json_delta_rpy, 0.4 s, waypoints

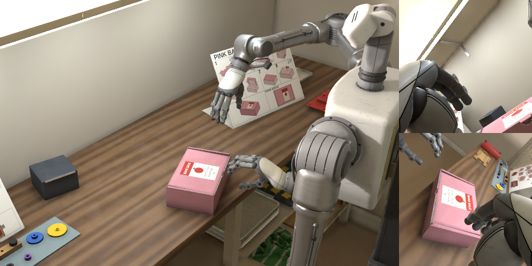R 530 -183 182, 0 0 -100, 9 100 0, 104, tips 9 -10 133, 25 113 135, 6 113 135, -11 113 131. L 368 61 127, 81 21 -55, -53 -14 -84, 49, tips 13 -18 134, 25 -83 135, 7 -84 135, -11 -84 132. Base. Camera -210 1238 1063, 44 -73 -52, -85 -53 2

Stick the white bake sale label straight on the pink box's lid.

{"done": true}
